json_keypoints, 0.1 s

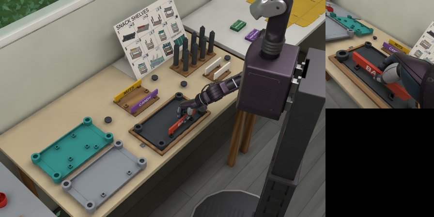R 355 -75 67, 10 33 -94, 99 -13 6, 3, tips 13 31 105, 17 48 105, 4 46 105, -11 43 102, -23 43 92. Base. Camera -23 1121 1405, 26 -65 -71, -93 -38 1
{"arm": {"points": [343.2, -114.2, 179.8, 343.8, -73.2, 66.5, 367.0, -76.2, 67.9], "thumb": [12.9, 31.1, 104.8], "index": [17.0, 48.4, 105.1], "middle": [3.8, 45.9, 105.5], "ring": [-10.6, 43.1, 102.5], "little": [-22.7, 42.9, 91.8]}, "base": [0.0, 0.0, 0.000]}

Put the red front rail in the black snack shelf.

{"arm": {"points": [344.0, -113.9, 176.8, 345.9, -73.0, 63.6, 365.7, -75.6, 64.7], "thumb": [11.3, 43.3, 100.7], "index": [16.9, 41.7, 102.8], "middle": [4.0, 41.4, 103.5], "ring": [-9.9, 41.8, 101.7], "little": [-22.6, 42.8, 91.8]}, "base": [-0.2, 0.3, 0.000]}
